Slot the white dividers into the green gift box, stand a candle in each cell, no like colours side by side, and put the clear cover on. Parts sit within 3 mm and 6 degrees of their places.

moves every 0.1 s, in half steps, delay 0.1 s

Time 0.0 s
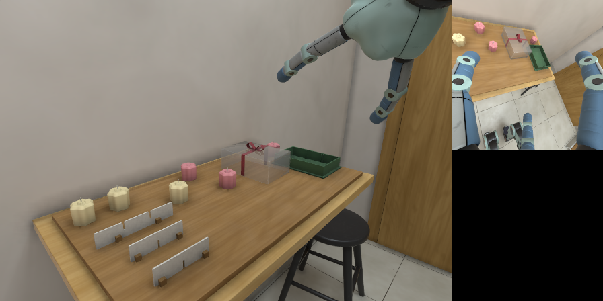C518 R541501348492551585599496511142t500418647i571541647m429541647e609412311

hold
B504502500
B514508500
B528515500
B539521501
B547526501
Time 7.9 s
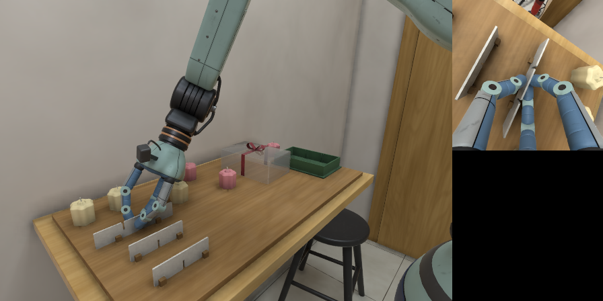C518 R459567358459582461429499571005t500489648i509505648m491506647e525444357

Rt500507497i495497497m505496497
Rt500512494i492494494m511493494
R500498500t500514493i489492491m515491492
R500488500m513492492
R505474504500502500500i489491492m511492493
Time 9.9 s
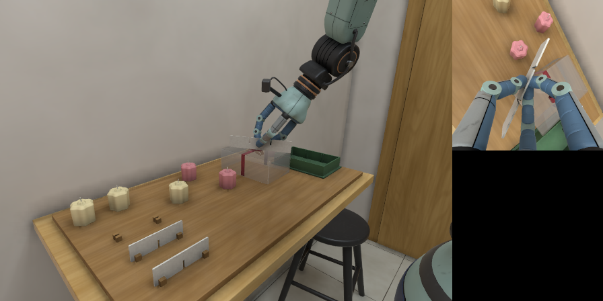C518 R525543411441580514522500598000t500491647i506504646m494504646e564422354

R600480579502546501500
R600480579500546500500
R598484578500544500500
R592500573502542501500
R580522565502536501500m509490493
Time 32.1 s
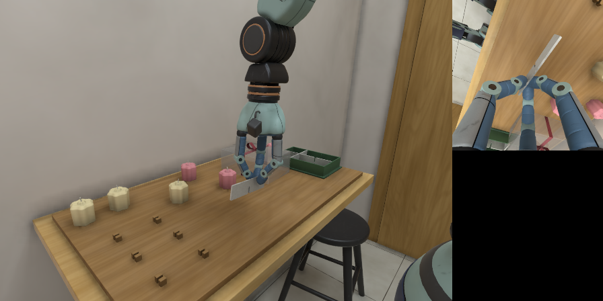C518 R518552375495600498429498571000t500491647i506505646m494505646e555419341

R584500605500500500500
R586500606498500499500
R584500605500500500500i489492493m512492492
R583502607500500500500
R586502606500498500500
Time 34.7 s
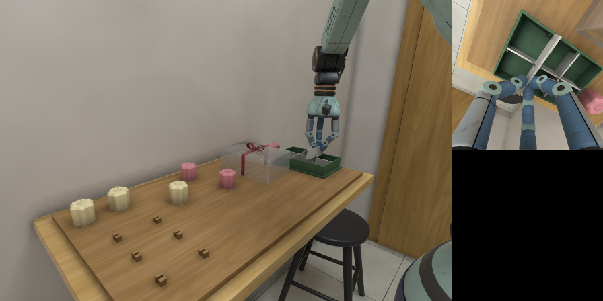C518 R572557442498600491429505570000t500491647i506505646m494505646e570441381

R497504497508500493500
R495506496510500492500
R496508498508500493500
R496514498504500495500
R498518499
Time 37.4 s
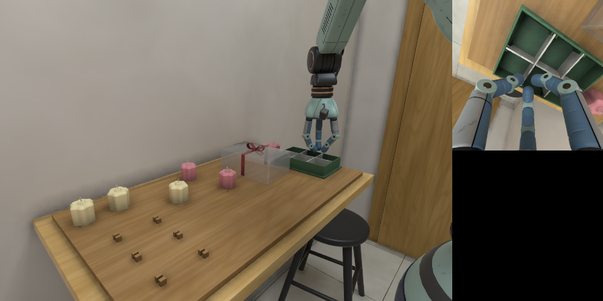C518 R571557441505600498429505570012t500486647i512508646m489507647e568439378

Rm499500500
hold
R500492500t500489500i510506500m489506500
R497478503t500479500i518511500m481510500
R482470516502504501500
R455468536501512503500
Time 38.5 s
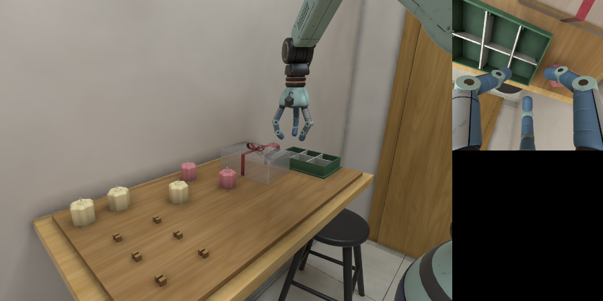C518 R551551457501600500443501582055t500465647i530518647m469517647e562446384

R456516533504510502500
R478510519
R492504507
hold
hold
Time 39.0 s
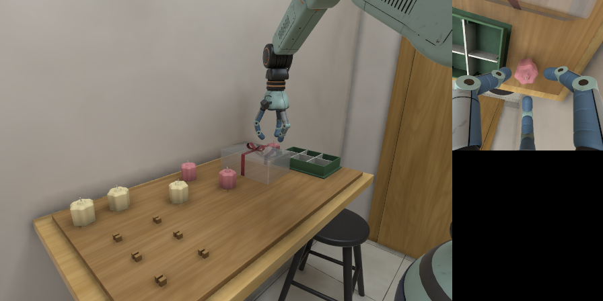C518 R540554466500600501450499586055t500465647i530518647m469517647e557456389

hold
R504514502499508502500
R507526503499514502500
R506534501500512500500
R503534499500508500500
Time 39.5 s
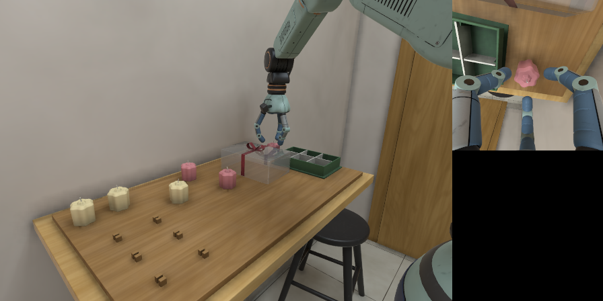C518 R541558466499600501456499590055t500465647i530518647m469517647e557457390

R500522500
R502508501
hold
hold
Rt500505500i495497500m505498500
hold
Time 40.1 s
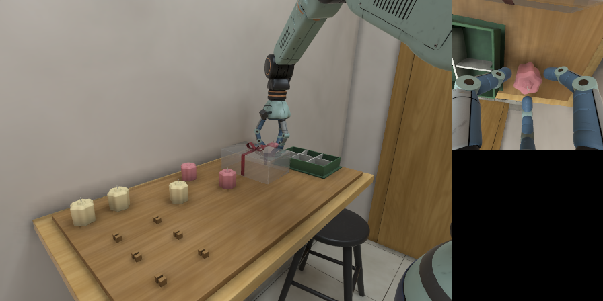C518 R541562466499600501458499591055t500465647i530518647m469517647e557459391

Rt500506500i495497500m504498500
Rt500505500i495497500m504497500
Rt500506500i495497500m504497500
Rt500500499i500499500m504497500
Rt500502499i497498499m502499500
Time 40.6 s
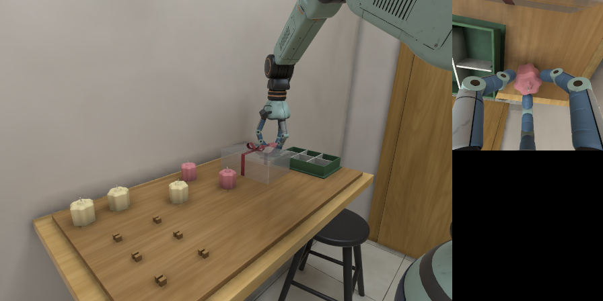C518 R541562466499600501458499591041t500472647i525515647m475514647e557459391

R500500500t500506498i493495497m505497498
R500498500t500507498i492495497m505497498
R500488500
R500474500
R502456496m506497498
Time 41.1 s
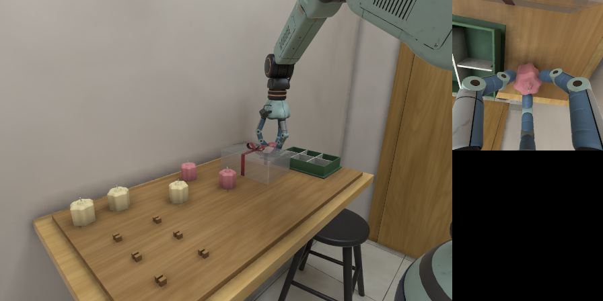C518 R541561466499600501458499591040t500472647i524515647m476514647e557459391

R508442488500498500500
R520442465500496500500
R535448439500494500500
R546468414500492500500t500507498i492494497m507496497
R554486402500490500500i491494497m508496497
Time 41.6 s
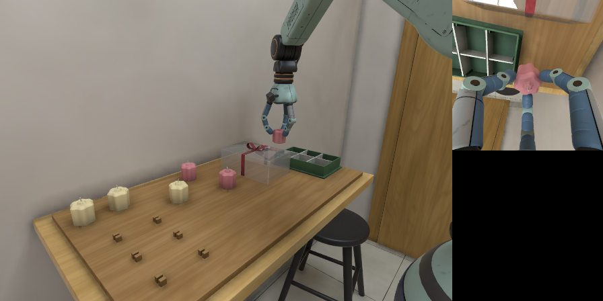C518 R546548459499600502455498589039t500472647i524515647m476514647e560446382

R552500407498490499500t500508498i490493496
R541510424498492499500
R525518456
R510520483498498499500t500506498i492494497m506496497
R503514495i493495497
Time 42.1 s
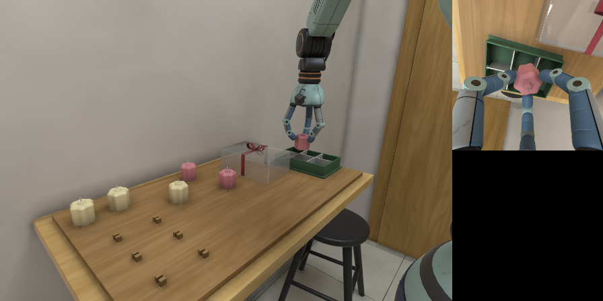C518 R558548437499600502449497586039t500473647i524514647m476514647e565432370

R501508498t500505498m505497498
hold
hold
hold
R498512499497496501500
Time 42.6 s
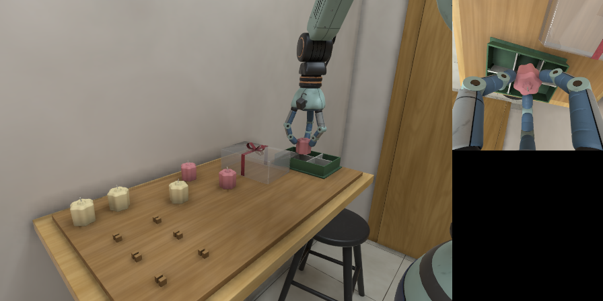C518 R558550436499600501448498586039t500472647i524514647m476513646e564433370

R499526497497492501500
R499536497
R499540497
R500530500
R500520500
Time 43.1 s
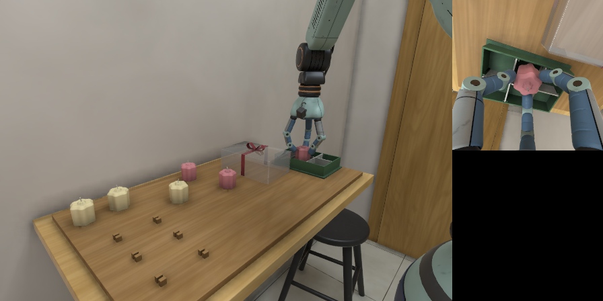C518 R558557436499600500445499584039t500472647i524514647m476513646e564436374

R500508500
hold
R500500500
hold
Rt500504499i495496499m504498499
Rt500502500i498499500m501499500
R502500501t500499500i501500500m499500500
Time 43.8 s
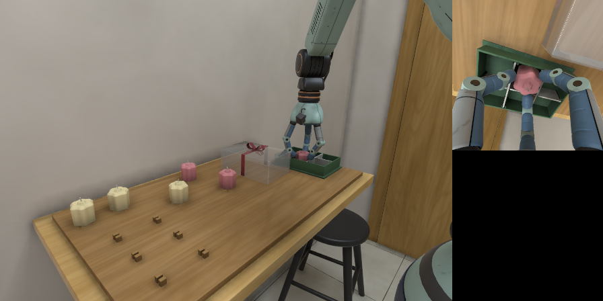C518 R558560436499600500445499584040t500472647i524514647m476513646e564437375

Rt500497500i503501500m497502500
Ri502501499
hold
Ri501501500
hold
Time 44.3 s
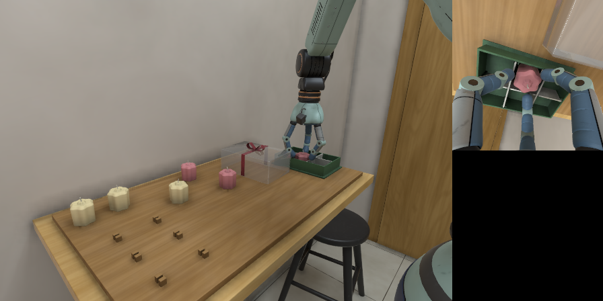C518 R558560436499600500445499584046t500469647i527516647m473515647e564437376

R500498500i501500500
R500488500
R498474499
R498456499
R496444498
R487438494
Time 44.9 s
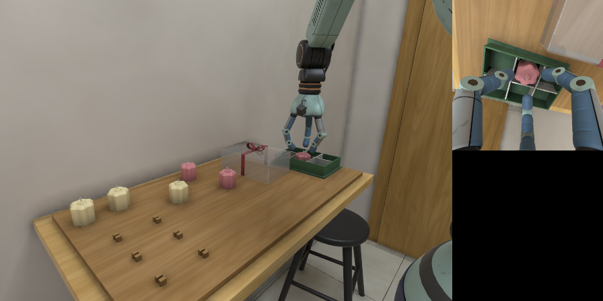C518 R558553436499600500445499584047t500469647i527516647m473515647e564435373

R470440484
R441460466
R413486449
R398504440
R392512437
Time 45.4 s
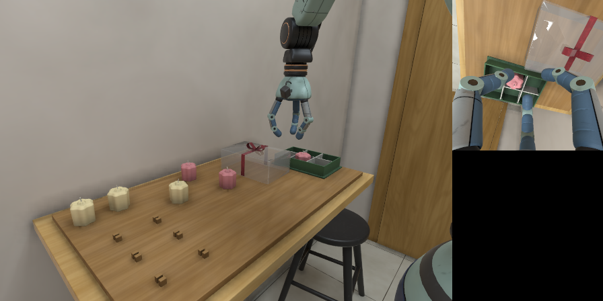C518 R543543427499600500445499584047t500469647i527516647m473515647e561428362

R393516435
R393516435500500500500
R392516437
R391516436
R392516437
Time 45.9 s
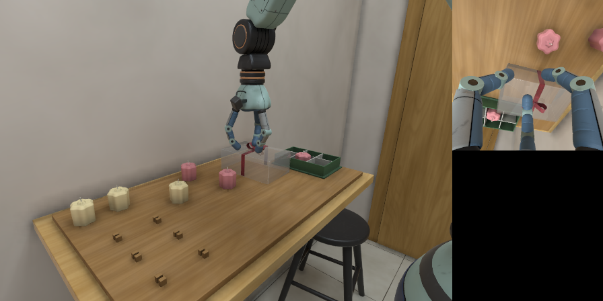C518 R513547410500600501445499584047t500469647i527516647m473515647e550428356

R394514438
R394516438
R394516438
R409516445
R426516455501500503500
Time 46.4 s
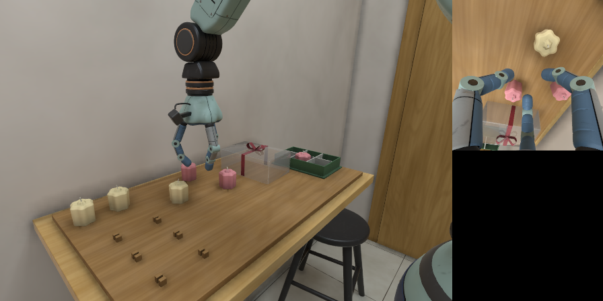C518 R484551393499600501445499584047t500469647i527516647m473515647e537432353

R450516470
R471512482
R488508492
R496502498
hold
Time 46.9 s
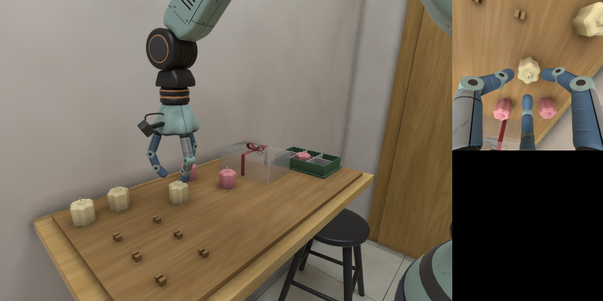C518 R474554387498600501445498584047t500469647i527516647m473515647e530436351

hold
R499514502t500496500i503502500m497502500
R498530504
R499536502m497502500
R500532500
R500518500
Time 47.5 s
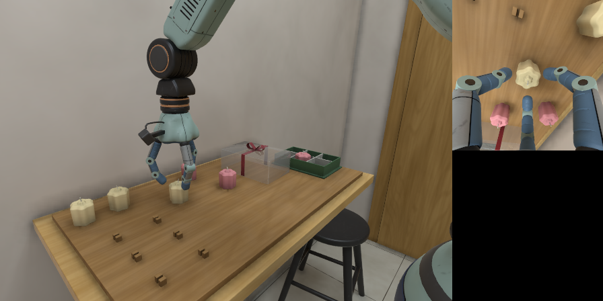C518 R474559387498600501445498584053t500465647i530518647m470517647e528438353

hold
R500500500
hold
Rt500506500i496497500m504498500
hold
Rt500506500i495497500m504498500
Rt500506500i495498500m504497500
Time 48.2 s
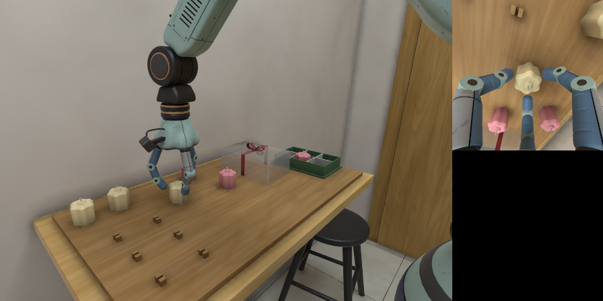C518 R474562387498600501445498584047t500469647i528516647m472516647e527440353

Rt500506500i495497500m504497500
Rt500501499i500500499m504497500
Rt500504499i497498499m502499500
Rt500507497i493495497m506497497
R500498500
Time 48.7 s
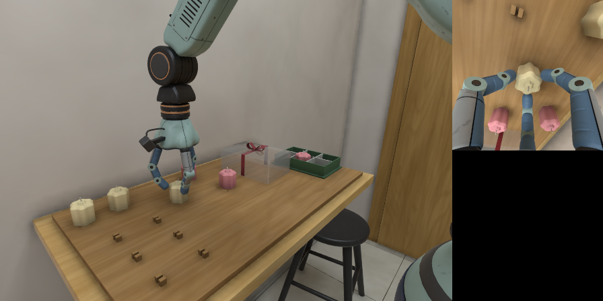C518 R474562387498600501445498584041t500472647i526516647m475514647e527440353

R500486500i492495498
R499472502
R505452504
R516438509
R539438525501502498500
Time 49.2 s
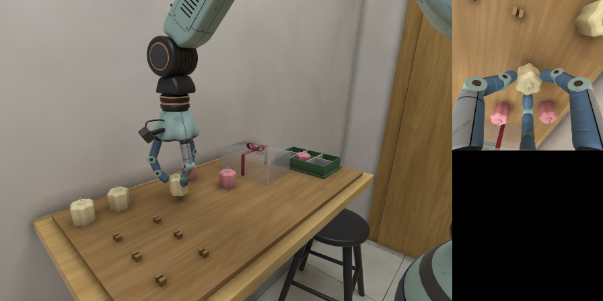C518 R474556387498600501445498584040t500474647i525515647m475514646e530437352

R564446543501504498500t500506498i492494497m506496498
R588460558498504499500t500507498i491493496m507495498
R604472566498504499500t500508498i490493496m508495498
R611478569500506500500m508495497
R609480570500506500500
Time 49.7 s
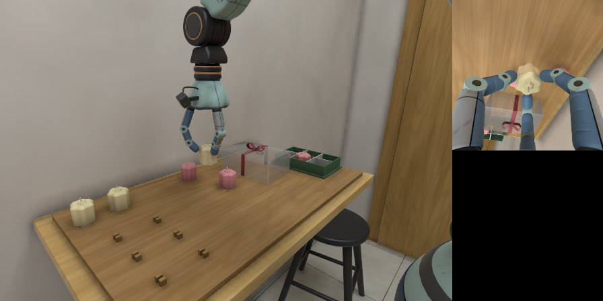C518 R493543400498600501448499585040t500474647i525515647m475514646e543428351

R611480571501504498500t500508497
R611480571501504498500
R610480568501506498500
R609480570501506498500
R611480571501506498500
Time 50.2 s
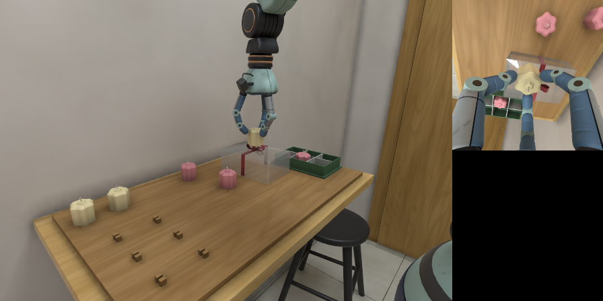C518 R524537418498600501452498588039t500474647i525515647m475514646e555425355

R611480571501506498500
R611480571501504498500
R608484567501504498500
R604498566501506498500
R592520558
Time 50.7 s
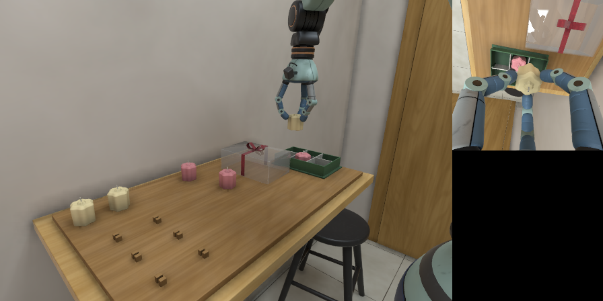C518 R554532437498600501457498590039t500474647i525515647m475514646e565427363

R556550537501502498500i491493496m509496497
R524570515
R504560502
R499538497
R498518499
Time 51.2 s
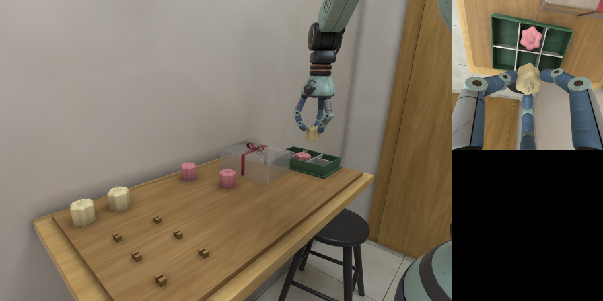C518 R567544446499600501458499591039t500474647i525515647m476514646e569435374

R500508500t500506498i493495497m505497498
hold
hold
hold
R499518497500502500500
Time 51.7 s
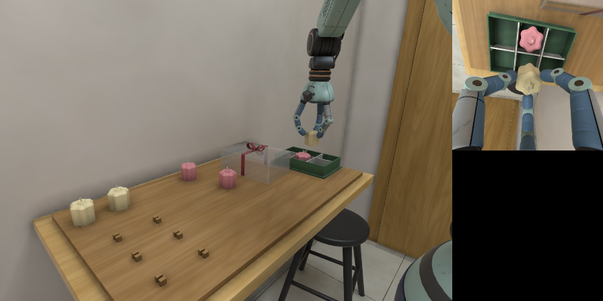C518 R567546446499600501458499591040t500474647i525515647m476515646e568435375

R501538494
R500550496499500502500
R501552498
R501542498
R501528498
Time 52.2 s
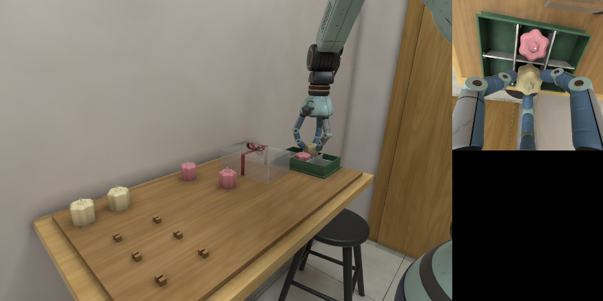C518 R567558445498600501459499591040t500474647i525515647m475515646e568439379

hold
R500504500
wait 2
Rt500504499i494496498m504497499
R500498500t500501500i498499500m501499500
Rt500499500i501500500m499501500
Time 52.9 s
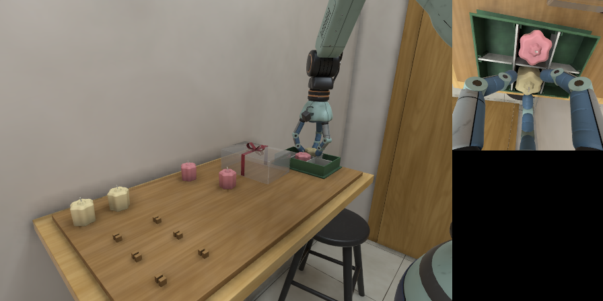C518 R567560445498600501459499591040t500474647i525515647m475515646e568441380

Rt500497500i503501500m498502500
Ri503501500m497502500
Rt500497500m498501500
Rt500497500i499500500m500499500
Ri499499500m501499500
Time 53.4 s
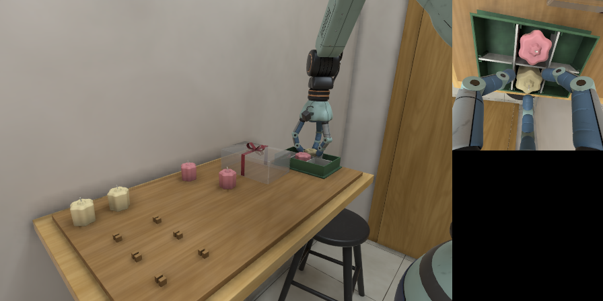C518 R567560445498600501459499591047t500470647i528517647m472516647e568441380

R500498500
R500486500t500500499
R500472500
R496454498
R489442495
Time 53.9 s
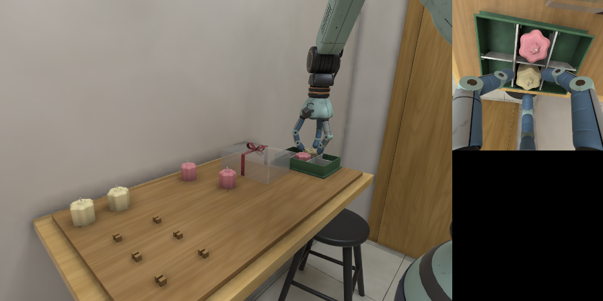C518 R567557445498600501459498591047t500468647i527516647m473516647e568439379

R465440480
R438450463
R412474446
R395494436
R388502433500500500500
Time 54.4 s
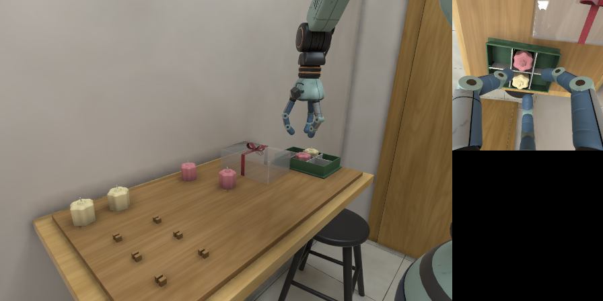C518 R555544437499600501459498591047t500468646i527516647m473516647e564431368

R387504430
R389504431m499500500
R387504430
R387504430500500500500
R390506432
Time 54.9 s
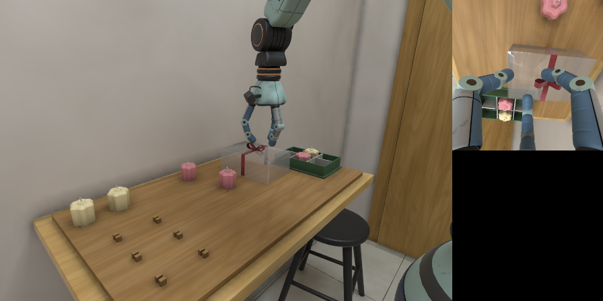C518 R524545418499600502459498591047t500468646i527516647m473515647e553427358

R408522442
R432540457
R462542478
R486532491
R498518499
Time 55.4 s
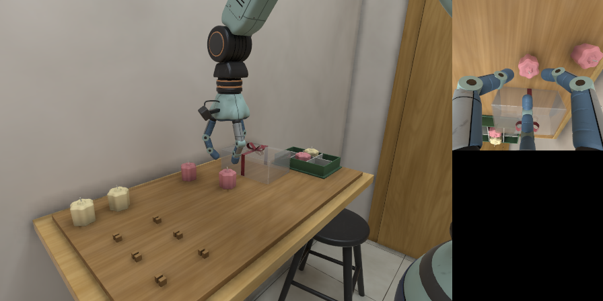C518 R502552405499600502459498591047t500468646i527516647m472516647e543431356

hold
hold
hold
R500502500500506500500t500496500i504502500m497502500
R500508500500514500500
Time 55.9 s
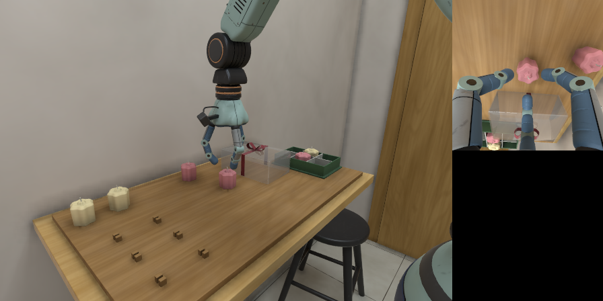C518 R502554405499600502459498591047t500468646i527516647m472516647e542432357

R501520503500522500500
R501530503500526500500
R501530503500518500500
R500526500
R500516500500502500500
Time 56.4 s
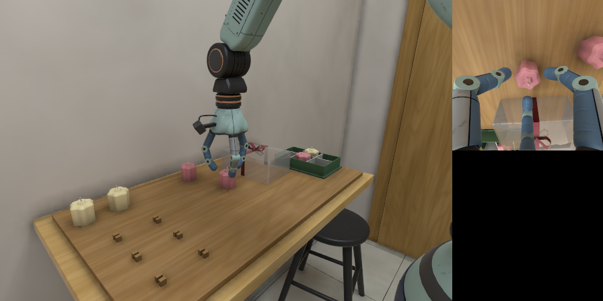C518 R502560405499600502476498597055t500464646i531518647m469517647e540434360

hold
hold
hold
Rt500505500i495497500m505498500
hold
Rt500504500i495497500m504497500
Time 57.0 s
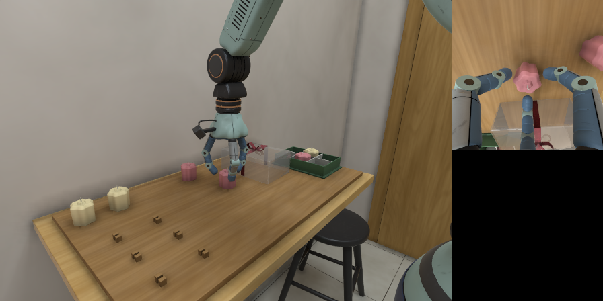C518 R502562405499600502477498597050t500467646i529517647m472517647e539435361

Rt500504500i495497500m504497500
Rt500504500i495497500m504497500
Rt500502500i498499500m505498500
Ri497498498m502499499
Rt500505498i492495496m506497497
Ri492496497
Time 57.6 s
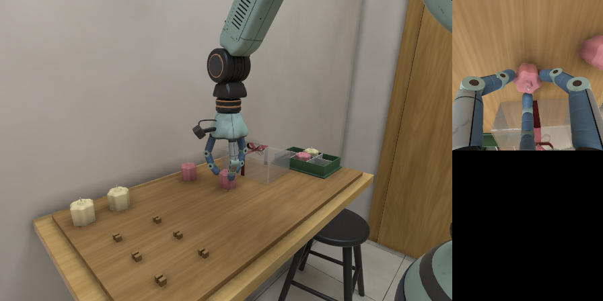C518 R502562405499600502476498597041t500471647i525514647m476514647e540435360

Ri493496498m506497498
R500492500t500505499i492495498m507496498
R500482500t500506498i492495497m508496497
R500466500i491495497
R500450500m508496497
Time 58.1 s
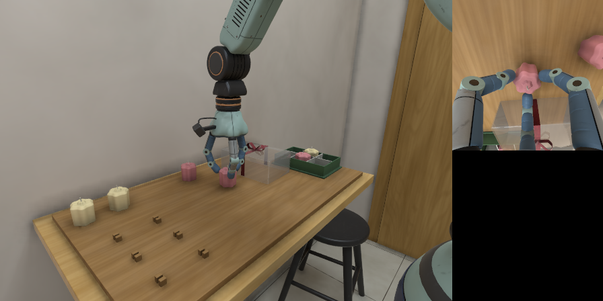C518 R502560405499600502476498597039t500471646i524514647m476513646e540435360

R500440500
R500440500
R503438503
R508436510
R528444526500504500500
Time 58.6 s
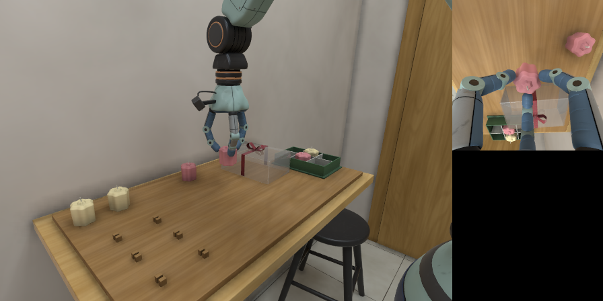C518 R502545405499600502476498597039t500471646i524514647m477513646e546428353

R553460548500508500500
R575478567500510500500
R587494578498512499500
R592504582500512500500
R594508583500512500500
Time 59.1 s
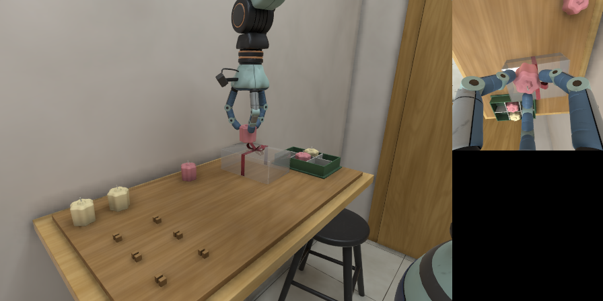C518 R518535419499600501484498599039t500471646i524514647m477513646e553426355

R596506584500512500500
R594506583501512498500
R594506583501514498500
R593508580503514499500
R584518572503510499500
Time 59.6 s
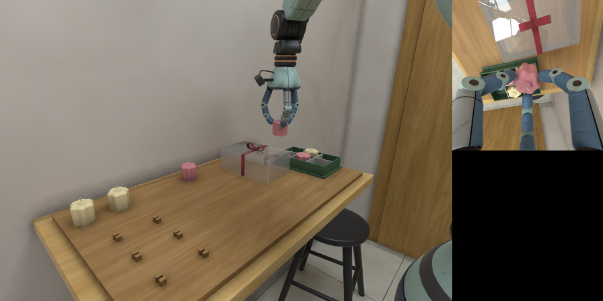C518 R543537442499600501496499600039t500471646i524514647m477513646e560432369

R563534555501508498500i492494496m507495497
R539542535
R516534514
R503522503502502501500
R498510499
